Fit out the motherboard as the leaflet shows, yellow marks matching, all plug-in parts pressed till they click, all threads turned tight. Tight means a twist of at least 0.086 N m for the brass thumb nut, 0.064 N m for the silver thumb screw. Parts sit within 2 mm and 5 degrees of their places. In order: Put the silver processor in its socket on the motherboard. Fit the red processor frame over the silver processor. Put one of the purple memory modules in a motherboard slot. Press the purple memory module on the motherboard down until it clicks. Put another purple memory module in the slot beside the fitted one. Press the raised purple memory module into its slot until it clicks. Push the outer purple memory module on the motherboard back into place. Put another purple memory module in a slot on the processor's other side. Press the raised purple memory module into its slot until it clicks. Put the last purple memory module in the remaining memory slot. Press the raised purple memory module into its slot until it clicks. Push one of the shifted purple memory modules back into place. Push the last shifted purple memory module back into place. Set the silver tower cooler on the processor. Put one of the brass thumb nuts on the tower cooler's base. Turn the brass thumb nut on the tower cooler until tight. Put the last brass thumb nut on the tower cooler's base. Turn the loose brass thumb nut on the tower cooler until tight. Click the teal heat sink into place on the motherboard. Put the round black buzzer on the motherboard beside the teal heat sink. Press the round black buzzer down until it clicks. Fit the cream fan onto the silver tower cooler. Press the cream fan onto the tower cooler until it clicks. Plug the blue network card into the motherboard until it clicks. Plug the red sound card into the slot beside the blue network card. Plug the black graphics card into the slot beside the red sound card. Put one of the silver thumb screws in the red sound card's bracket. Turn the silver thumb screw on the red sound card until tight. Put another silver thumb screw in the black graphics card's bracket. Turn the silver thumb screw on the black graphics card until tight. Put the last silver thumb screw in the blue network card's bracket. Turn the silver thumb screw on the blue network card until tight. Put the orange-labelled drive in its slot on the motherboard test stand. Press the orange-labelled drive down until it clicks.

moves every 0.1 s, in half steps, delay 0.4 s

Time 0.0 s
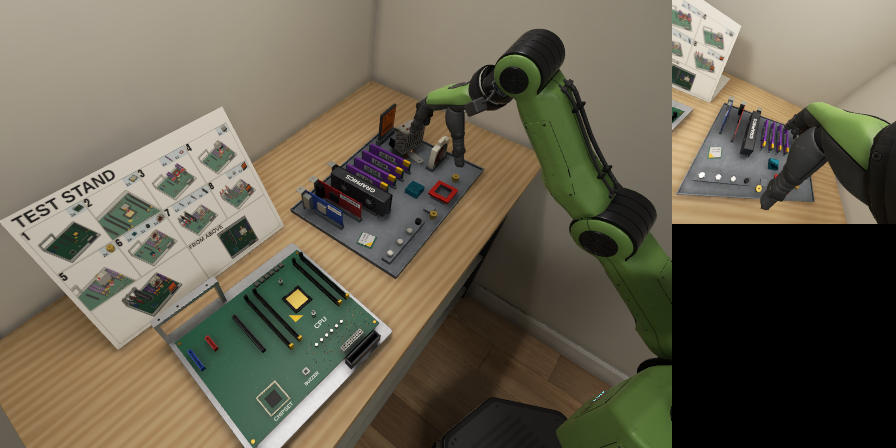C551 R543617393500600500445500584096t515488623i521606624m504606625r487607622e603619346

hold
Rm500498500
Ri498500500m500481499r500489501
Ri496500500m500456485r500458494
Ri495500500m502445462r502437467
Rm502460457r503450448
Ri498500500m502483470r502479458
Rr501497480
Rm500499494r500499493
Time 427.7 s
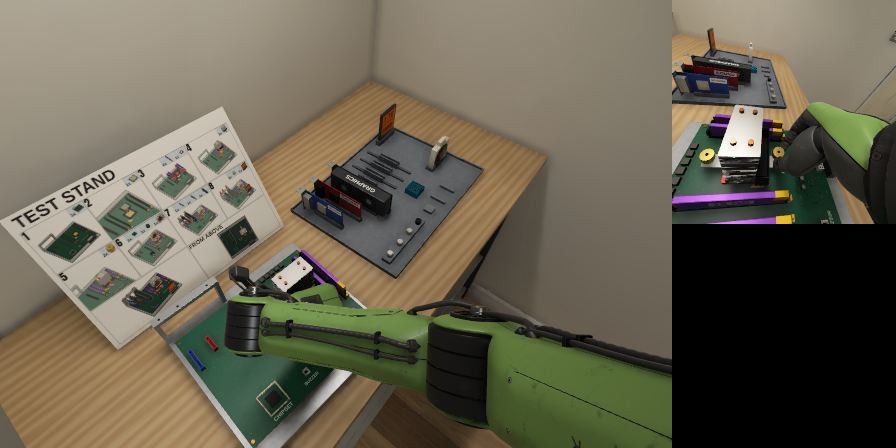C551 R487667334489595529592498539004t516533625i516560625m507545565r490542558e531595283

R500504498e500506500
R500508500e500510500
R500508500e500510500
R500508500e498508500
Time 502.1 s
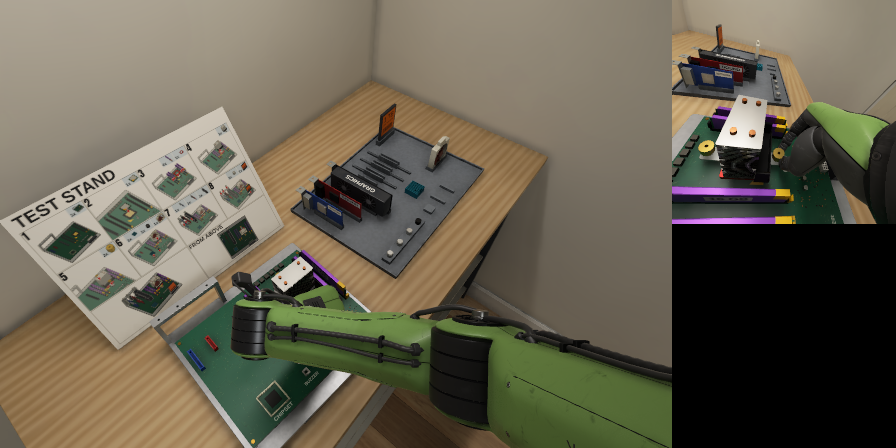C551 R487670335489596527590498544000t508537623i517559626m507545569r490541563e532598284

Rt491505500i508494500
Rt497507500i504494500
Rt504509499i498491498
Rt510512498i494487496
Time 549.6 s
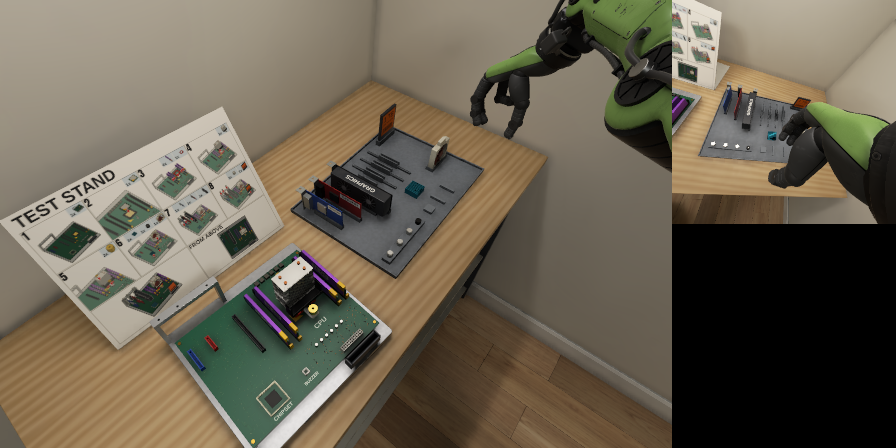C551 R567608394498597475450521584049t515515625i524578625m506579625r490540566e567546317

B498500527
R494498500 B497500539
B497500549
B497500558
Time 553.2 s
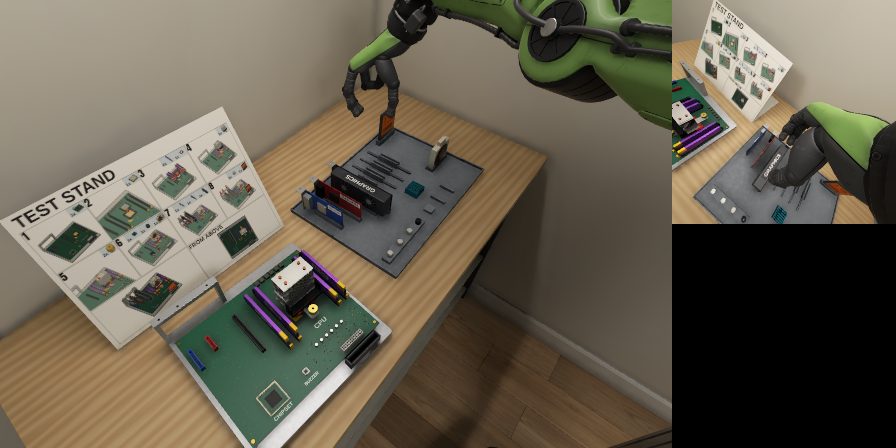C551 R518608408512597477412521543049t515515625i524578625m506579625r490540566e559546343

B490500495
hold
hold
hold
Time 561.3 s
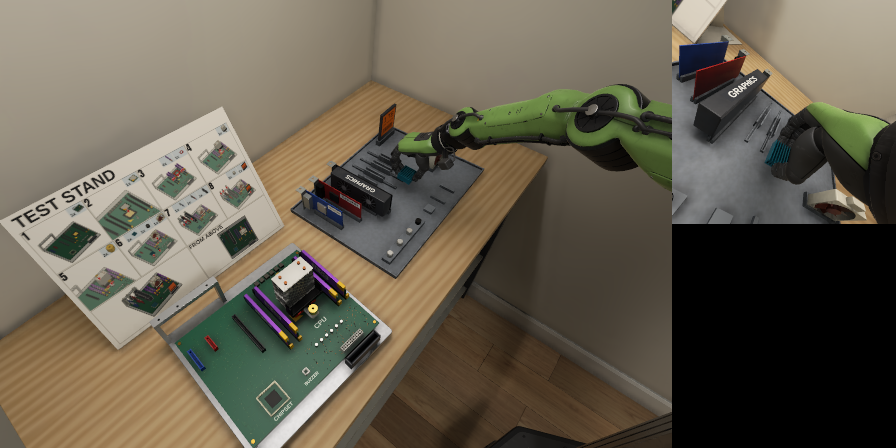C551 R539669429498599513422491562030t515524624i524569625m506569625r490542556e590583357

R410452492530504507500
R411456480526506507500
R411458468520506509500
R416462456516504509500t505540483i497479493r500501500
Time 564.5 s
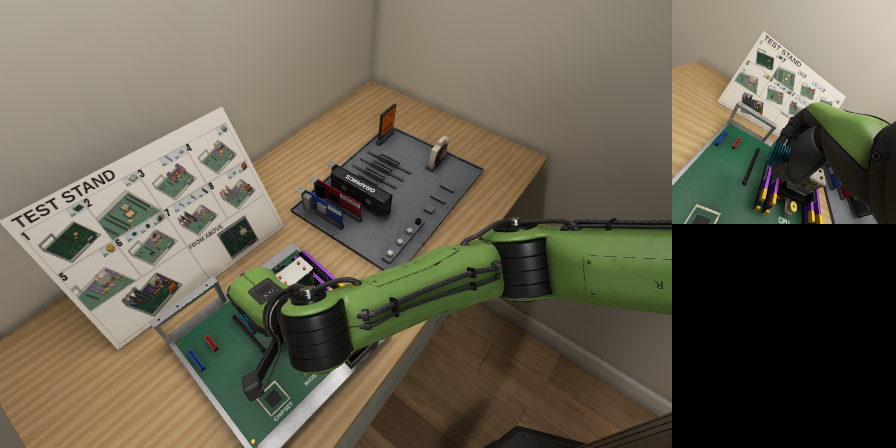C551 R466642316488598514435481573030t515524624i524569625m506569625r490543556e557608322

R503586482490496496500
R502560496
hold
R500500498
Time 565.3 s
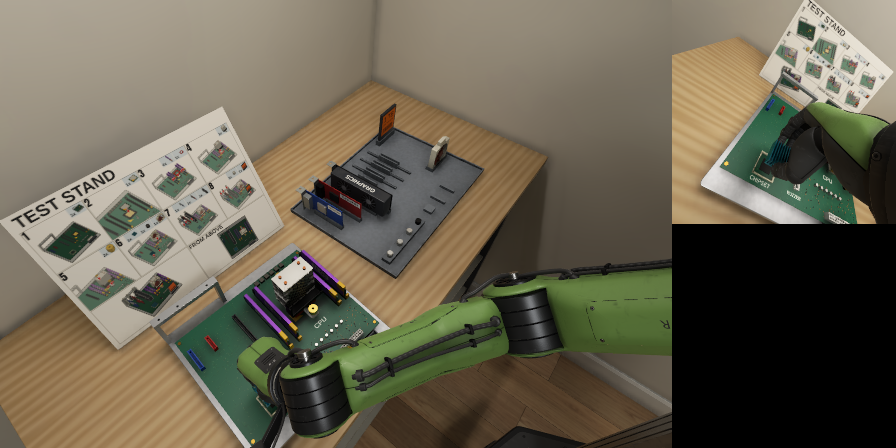C551 R470662298498600499430499571030t515524624i524569625m506569625r490543556e558618307

R500518500e500516500
R500534500e500534500
R500542500500500500500e500544500
R500538500e500540500
R500526498e500528500
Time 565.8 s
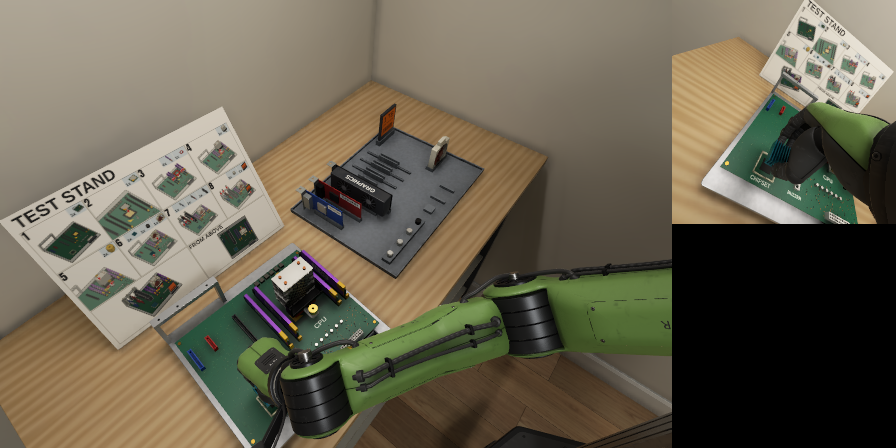C551 R470663298498600499430499571030t515524624i524569625m506569625r490543556e558618307

hold
hold
hold
hold
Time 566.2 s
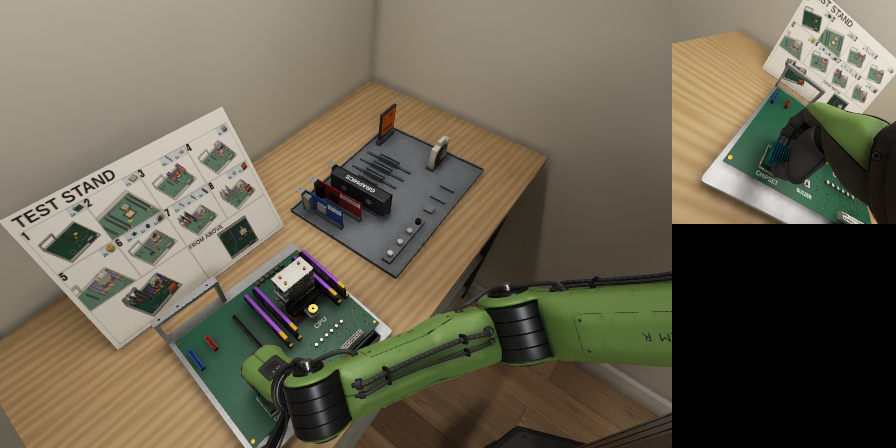C551 R470671298498600499430499571030t515524624i524569625m506569625r490543556e558626307

hold
hold
R500502500
R500504500
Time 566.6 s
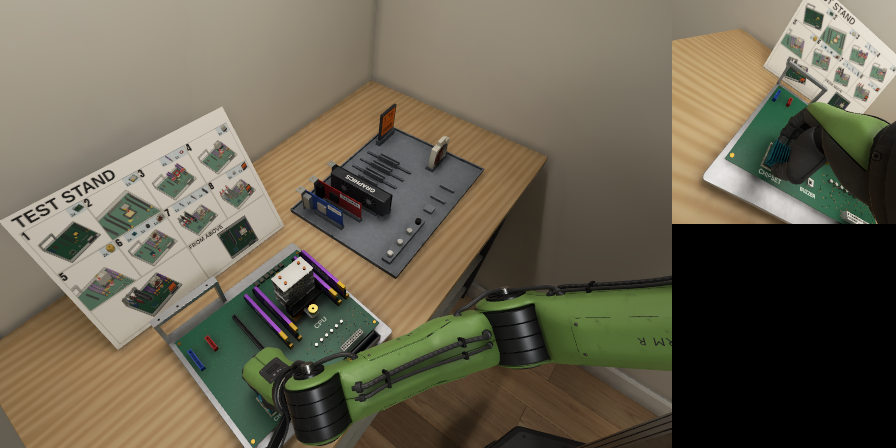C551 R470672297498600499430499571030t515524624i524569625m506569625r490543556e558627307

R500504500e500508500
R500506500e500510500
R500508500e500510500
R500508500e500508500
R500512500e500510500
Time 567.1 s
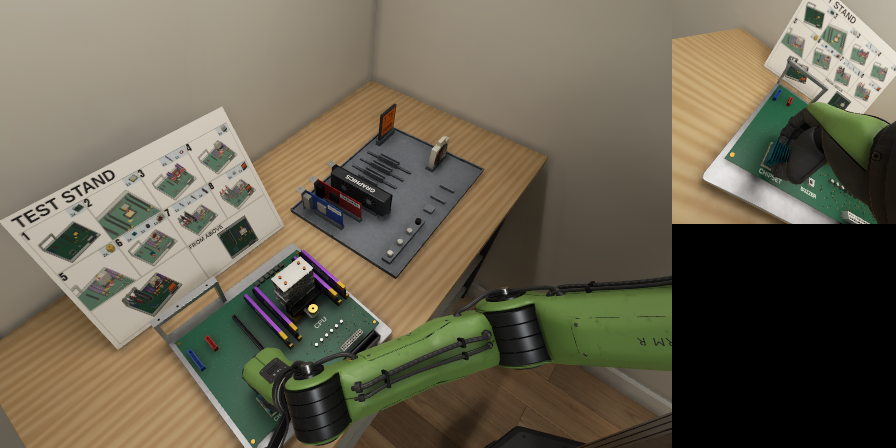C551 R470673297498600499430499571030t515524624i524569625m506569625r490543556e558627307

R500514500e502512500
R500518500e502512500
R500520502e504512500
R502522502e504510500
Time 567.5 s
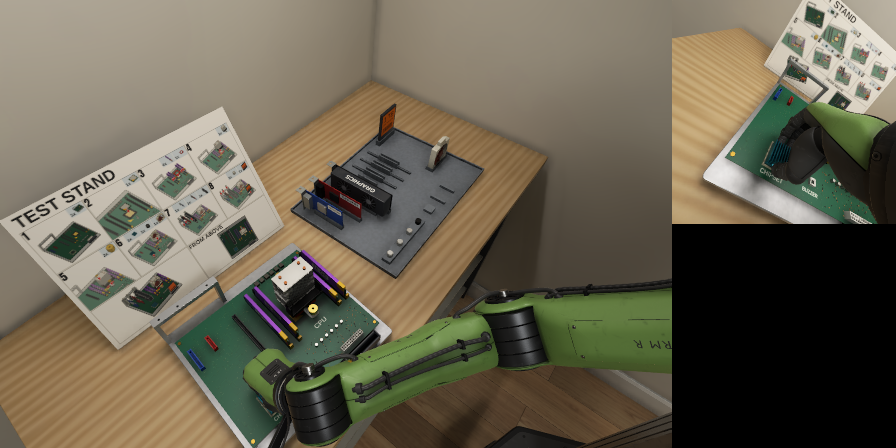C551 R470673297498600499430499571029t515524624i524569625m506569625r490543556e558629307

R500522500e504508500
R500524500e504508498
hold
hold
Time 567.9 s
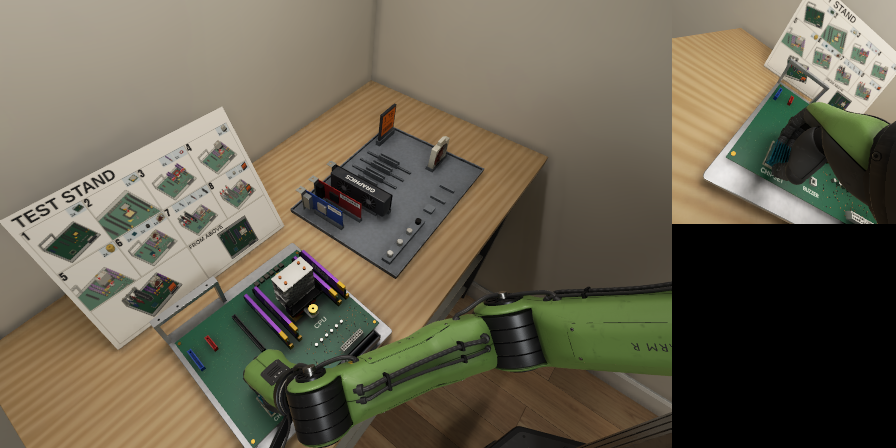C551 R470674297497600499430499571029t514524624i523569625m506569624r490543556e558631307

R500514502
R498506504502500498500t504531489i499484496m500486495
R498504504t501511498i500495499m500495499
Rt500499500i500501500m500501500
Rt500498500i500502500m500502500
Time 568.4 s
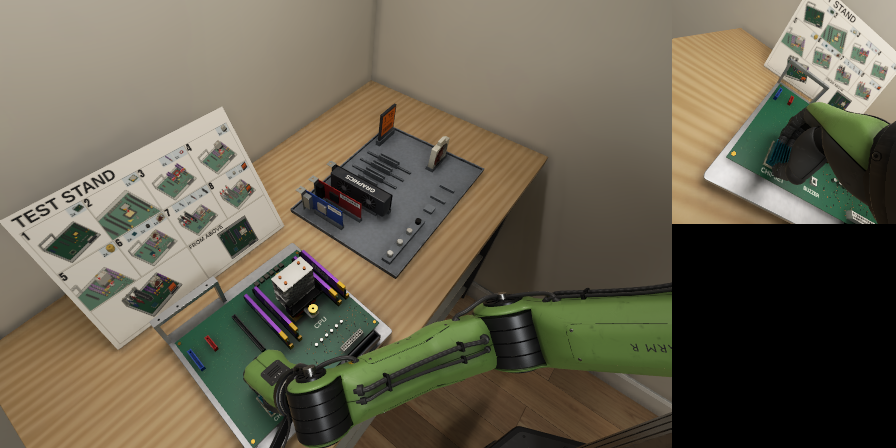C551 R470674297497600499430499571029t514525624i523569625m506569624r490543556e557632307

R498504502500500500500t500498500i500503500m500503500
Rt500497500i500504500m500504500
R500500502t501494500i500505500m500505500r500498504
Rr500499505
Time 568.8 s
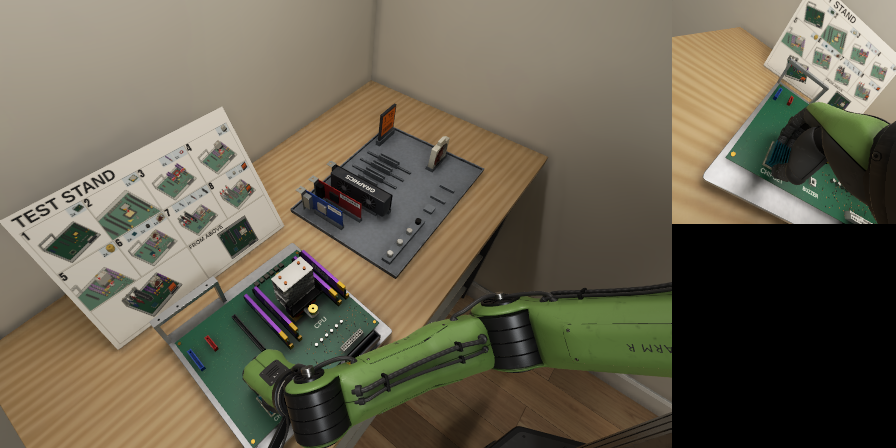C551 R469674297498600500430499571032t514523624i524569625m506570625r490543556e557631308

Rt501498500r500499505
Rt501501500r500499505
Rr500499505
hold
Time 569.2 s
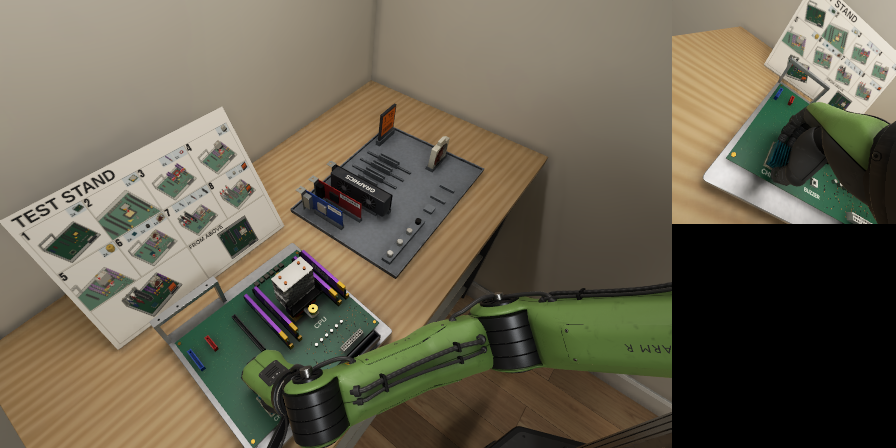C551 R469674298498600500430499571041t514518624i524574625m506574625r490543557e557631308

hold
R500498500
R500496500
R500490500
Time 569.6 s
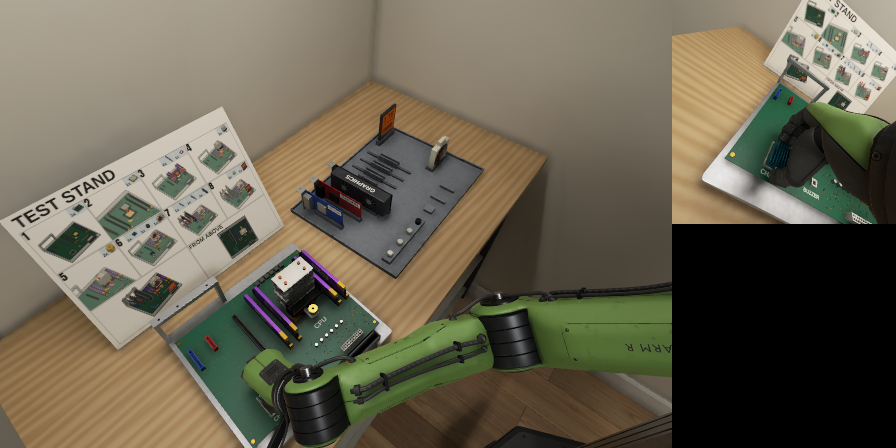C551 R469674298498600500430499571044t515517624i524576625m506576625r490541564e557631308

R502484500502500500500r500499500
R502468500502502500500
R500458498504502500500
R500468498
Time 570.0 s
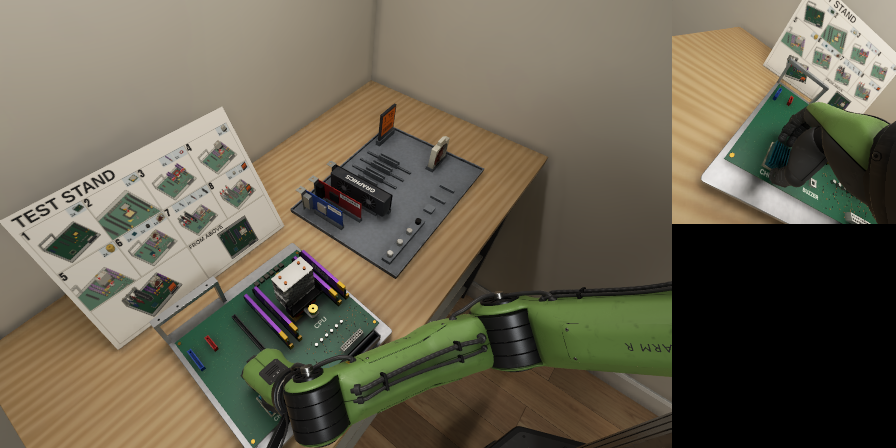C551 R469674298498600500430498571044t515517624i524576625m506576625r490541566e557631308

hold
R500500500
hold
hold
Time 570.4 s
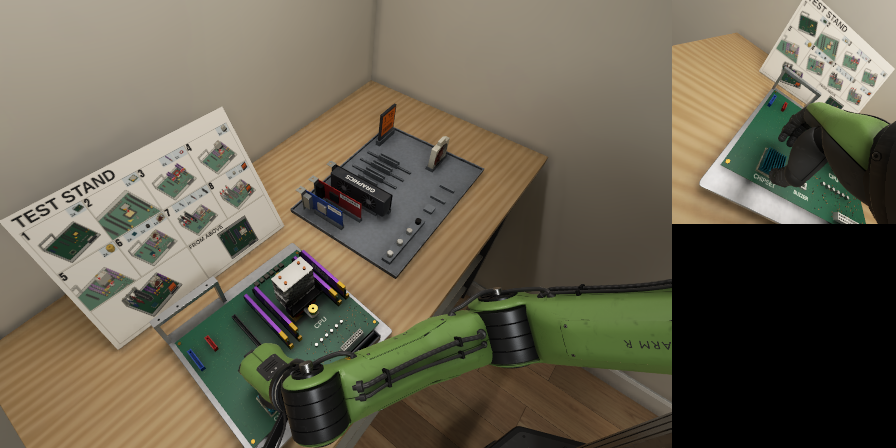C551 R469667298497600502431497572044t515517624i524576625m506576625r490540566e556630309

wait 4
R500498498
R500488498e500488500
R500474500e500474500
R500460500e500462500
R500452500e498458502
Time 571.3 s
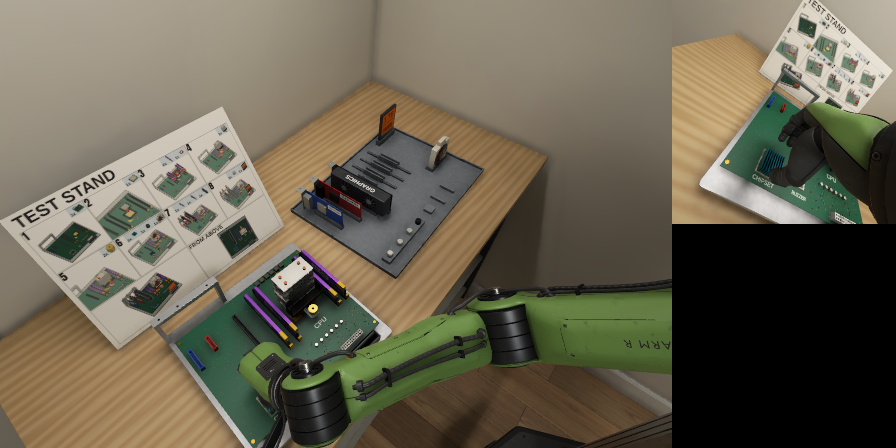C551 R469666298498600502431497572044t515517624i524576625m506576625r490540566e556630309

R500450500e498458502
R500456500e500458500
R500456500e500458500
R502456500e500458500
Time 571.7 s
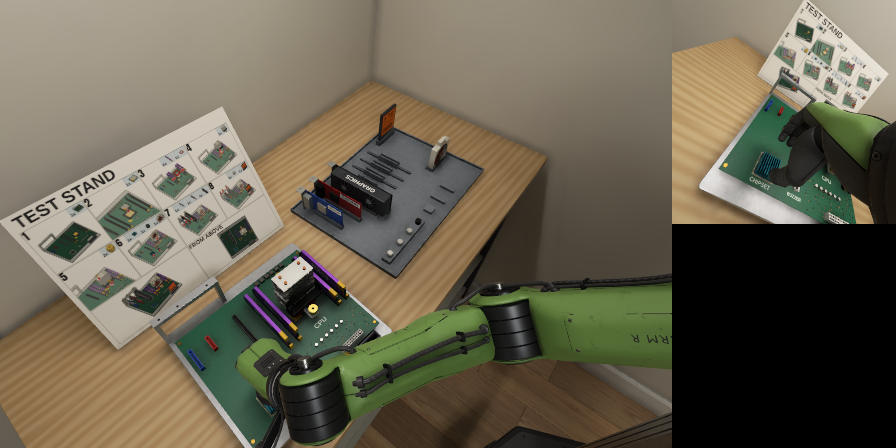C551 R469661298498600502431497572044t515517624i524576625m506576625r490540566e556625309

R502456500e500458500
R500458500e500458500
R500458500e500458500
R500458500e500458500
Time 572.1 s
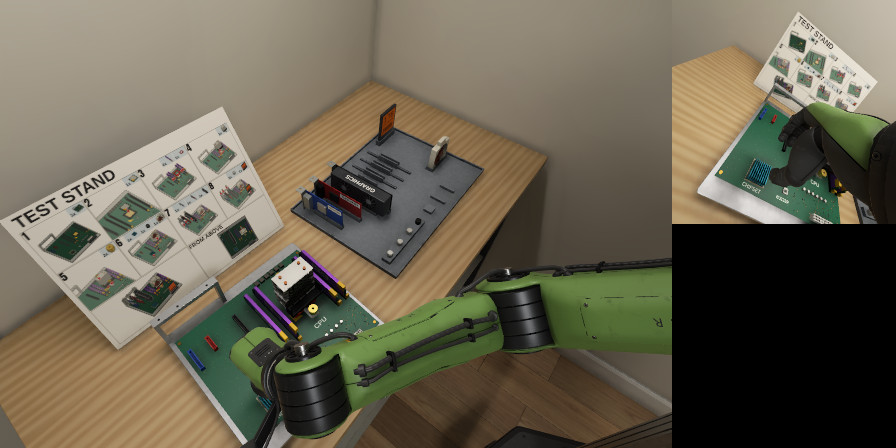C551 R469651298498600502431497572044t515517624i524576625m506576625r490540566e555616309

R500458500e500458500
R500458500e500458500
R500458500e500458500
R500460500e502458500
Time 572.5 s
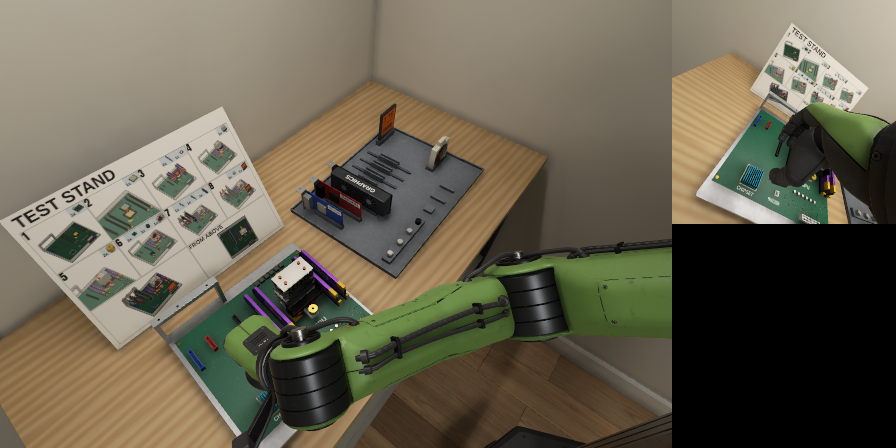C551 R469643298498600502431497572044t515517624i524576625m506576625r490540566e555607309

R502468500e504460500
R502482500e504472500
hold
R500500498
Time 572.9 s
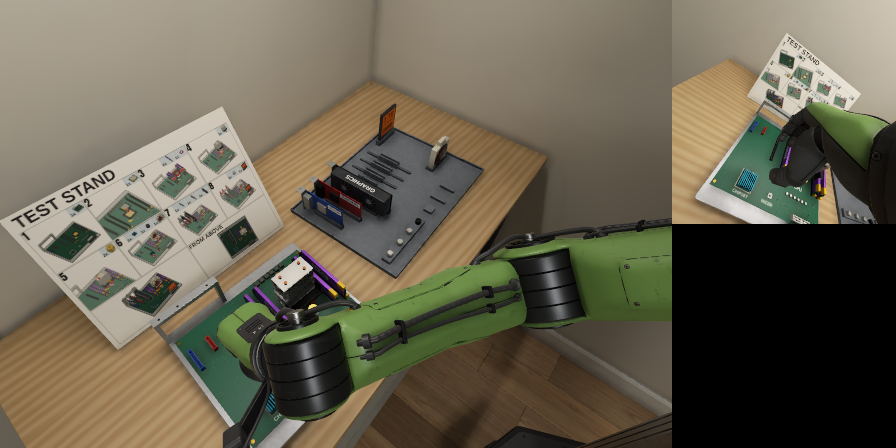C551 R469633298498600502431497572044t515517624i524576625m506576625r490540566e555598309

hold
hold
hold
Ri500501500
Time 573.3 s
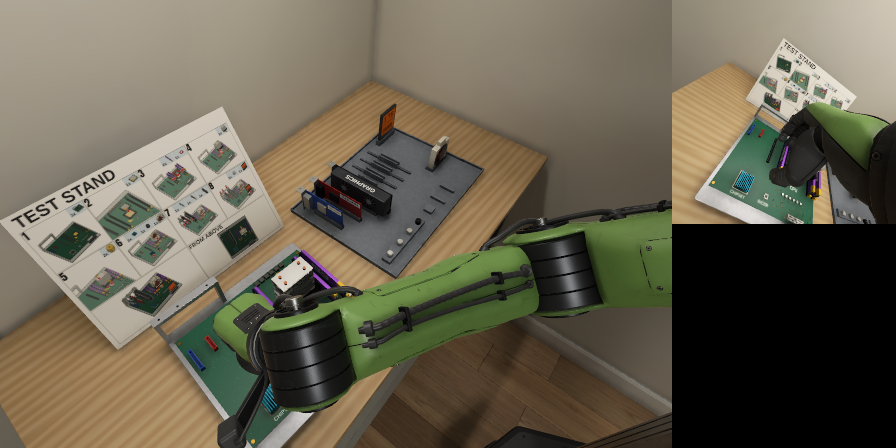C551 R469629298498600502431497572044t515517624i524576625m506576625r490540566e556592309

Rt500495501i499507502m500492497
Rt500485502i496517502m499476482
Rt500477500i495523500m500472467
Rt500477498i494521497m501478457
Ri495512497m501490473
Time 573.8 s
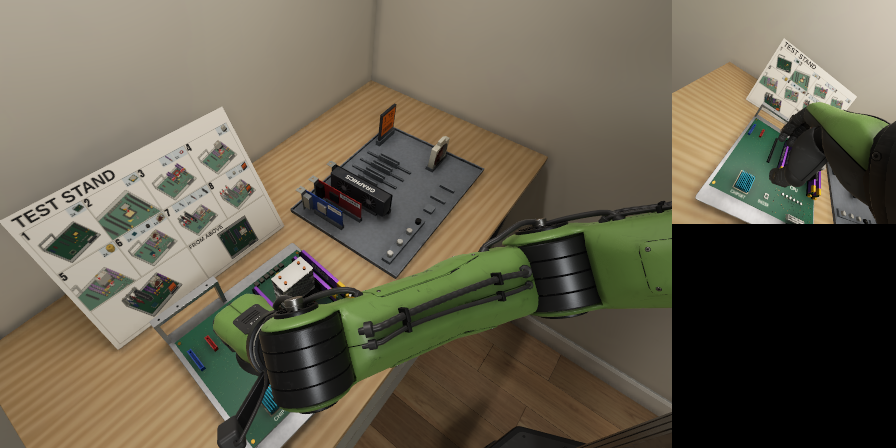C551 R469629298498600502431497572044t515517624i524576625m506576625r490540566e556592309

Rm500499487
Rm500500495
Rm500500496
hold
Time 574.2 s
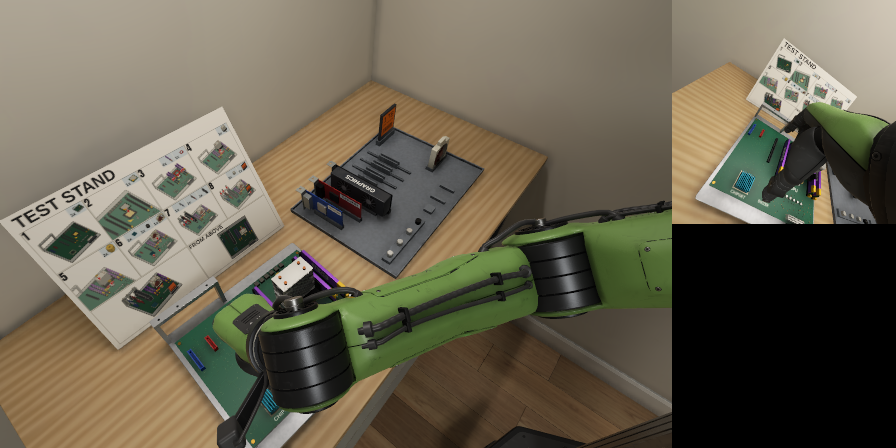C551 R469629298498600502431497572064t515495625i518601626m506546590r490540566e556592309

hold
R504510538508498500500t500512501i500488501
R508522576518496501500t500516501i500484501
R513526597522494501500t500514501i500485501
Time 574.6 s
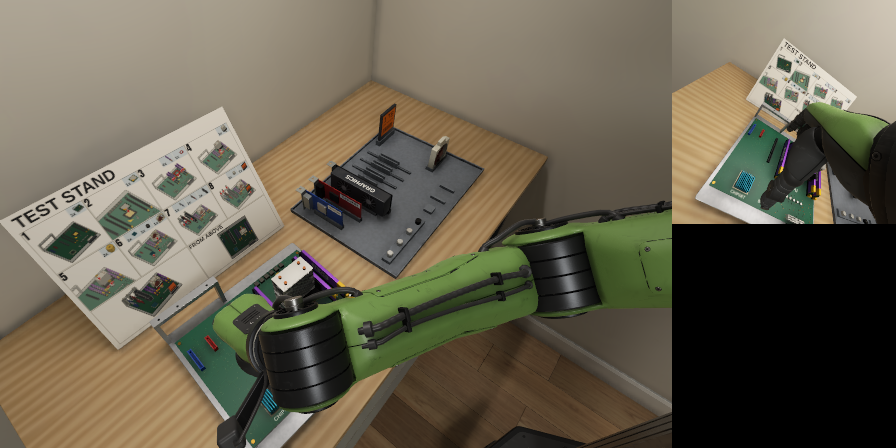C551 R469629298498600502431497572071t515488623i515605624m506544575r490540566e556592309

R515524597522494501500t500512500i500487500
R517520597522492499500t500513500i500487500
R520516593522492499500t500513500i500488500
R522512593522490501500t500511500i500488500
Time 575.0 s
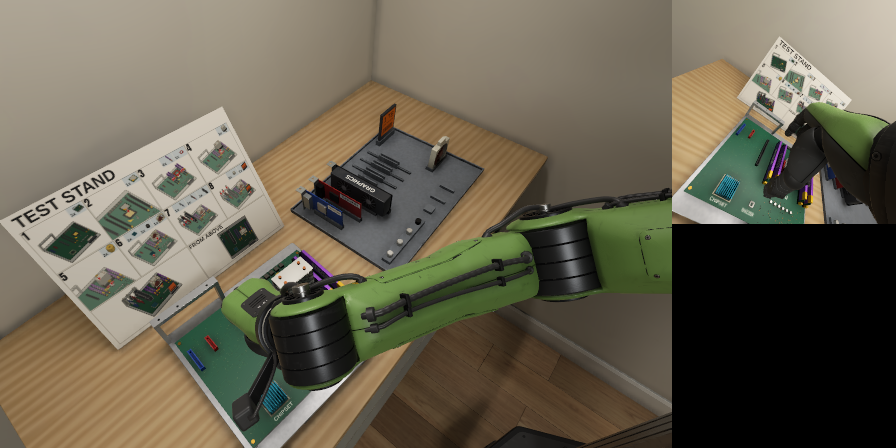C551 R470632308497599510429491570051t515501624i515591625m506543574r490540566e558591313

R523510595522490501500t500509500i500490500
R529510596520488499500t500509500i500495500
R534512594520486499500t500499500
R538512590518484499500t501509498i501488497m500500499r500501499
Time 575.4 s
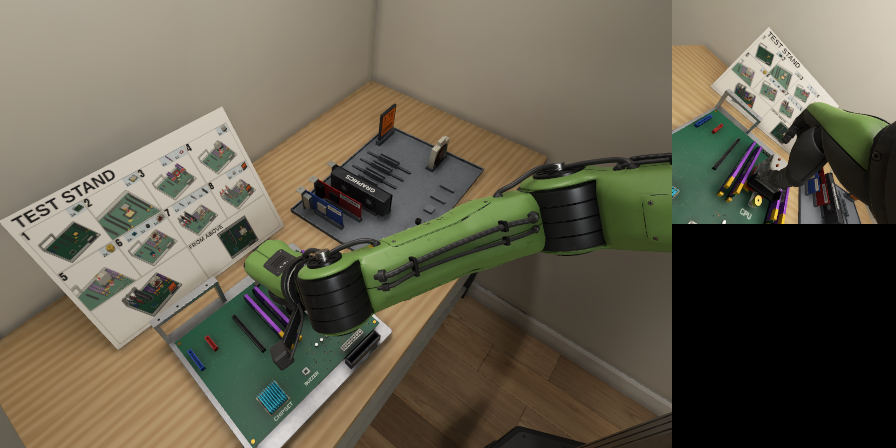C551 R474636329497597525425481563029t515516625i515576625m506543574r490540566e564587326

R544516586516484499500t500503500i499498500m500501500r500500501
R554524575508484496500t501512498i501491498m500500499r500500499
R563532563502486496500t499499500i499505501m500500501r500500501
R572540552494490494500t499498501
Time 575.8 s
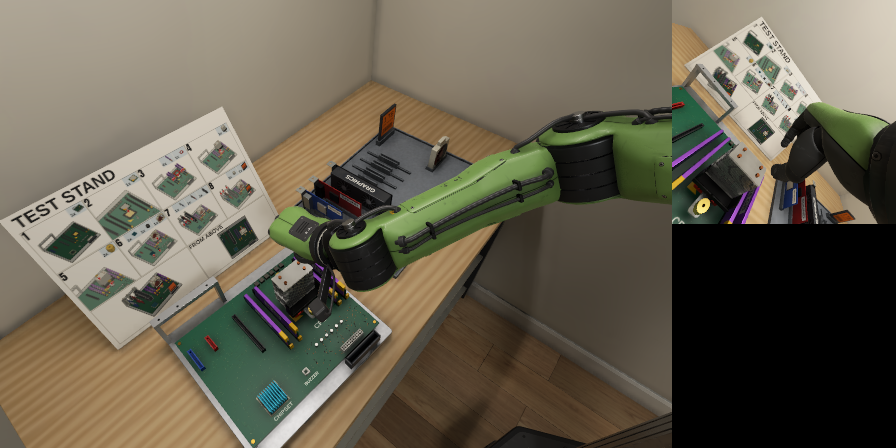C551 R480638350493592539419472552019t515522625i516569625m506543574r490540566e570579338

R576546540488494493500i499505501
R583550532482498493500
R585550530480504493500t500499500
R587548530478508493500
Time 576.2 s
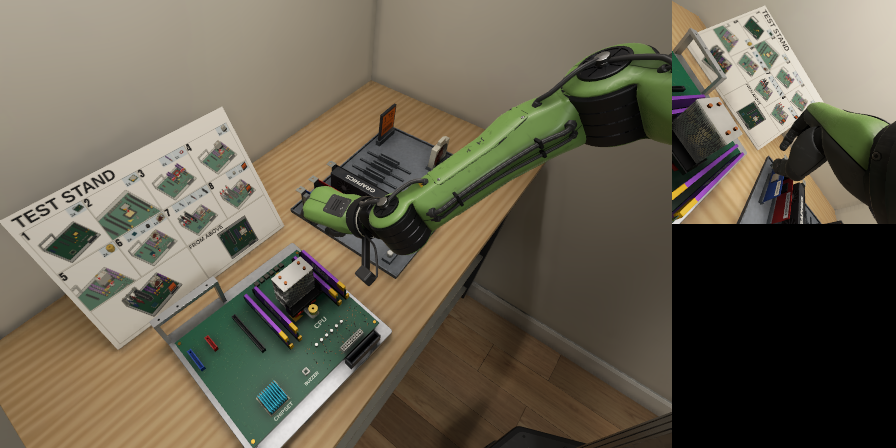C551 R492643366491590543414471541009t515530623i516564625m506543574r490540566e577566350

R588546534478512493500
R590542538478514493500
R590536542478516493500
R586530550476516493500
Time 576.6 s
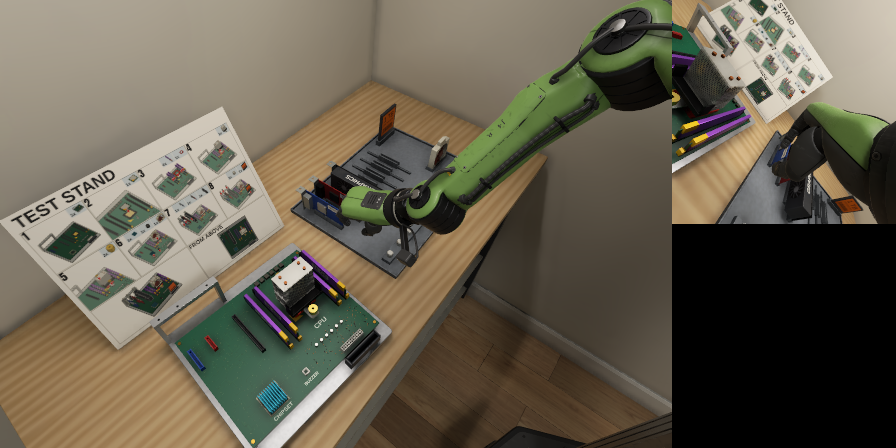C551 R509654372495595531412481544014t515527625i515567625m506543574r490540566e580557355

R581526558478516495500
R573520566480514495500
R565516569484512497500
R545524556488506501500
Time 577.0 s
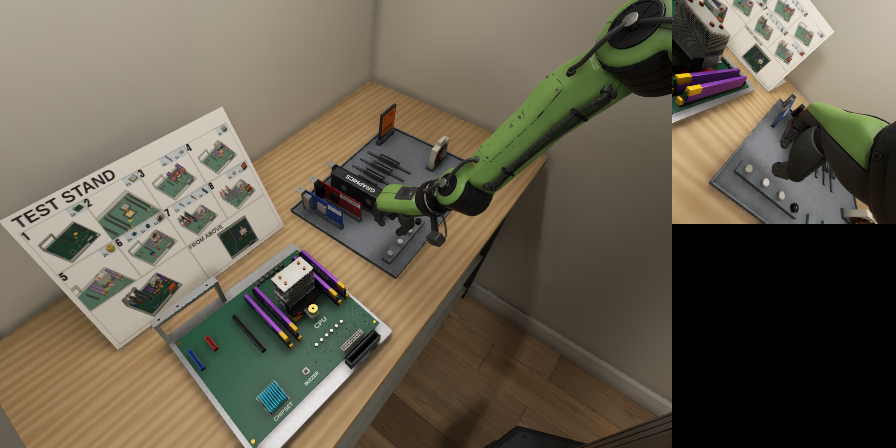C551 R525662379502599517416492554014t515526625i515567625m506543574r490540566e585554357

R528536537494500506500
R513528517
R504510504500500502500
R498500500
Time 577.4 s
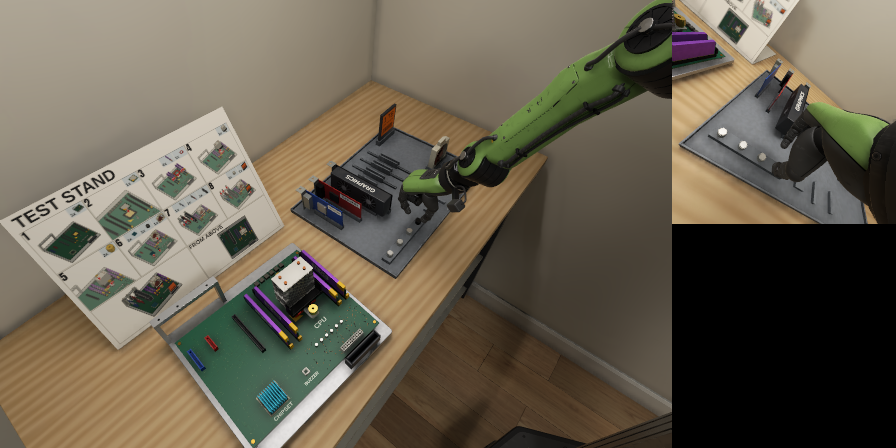C551 R542667394506600501423504563014t515526625i515567625m506543574r490540566e592556359

hold
R500502500
R500510500502498500500
R500520500504498502500
